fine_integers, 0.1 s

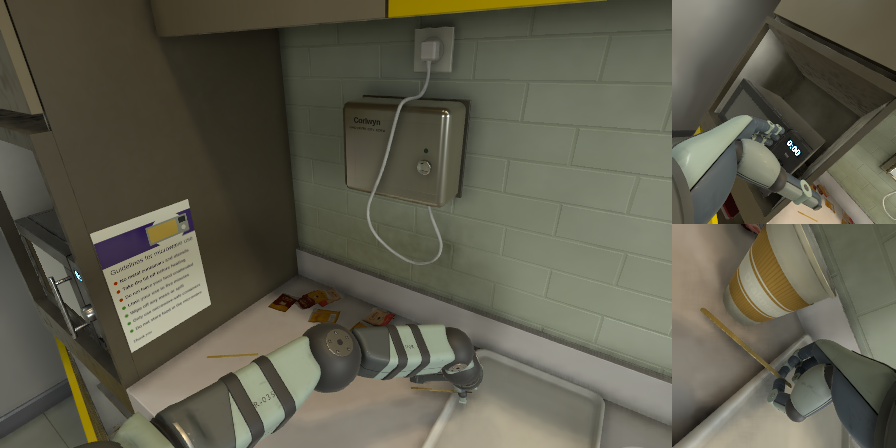R 235 -821 11, -11 -10 -99, 66 -75 0, 0, tips 15 30 90, 17 44 91, 6 36 57, -9 34 51. L 564 93 347, -1 -100 -1, -100 1 4, 81, tips 13 10 103, 18 -89 104, 3 -89 105, -11 -90 102. Camera -195 -344 707, 83 -37 -43, -42 -90 -4
23537,-82057,1083,28795,10828,-2176,0,1490,2993,8964,1657,4388,9146,570,3636,5689,-861,3407,5120,56407,9323,34659,12263,-11874,11669,8060,1259,1026,10333,1776,-8897,10428,332,-8946,10526,-1057,-9014,10208

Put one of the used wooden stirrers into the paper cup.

23431,-81838,1545,28753,10957,-2181,11,1549,3310,8822,1678,4056,8935,569,3634,5543,-861,3407,4920,56397,9316,34667,12258,-11868,11681,8060,1259,1026,10333,1776,-8897,10428,332,-8946,10526,-1057,-9014,10208
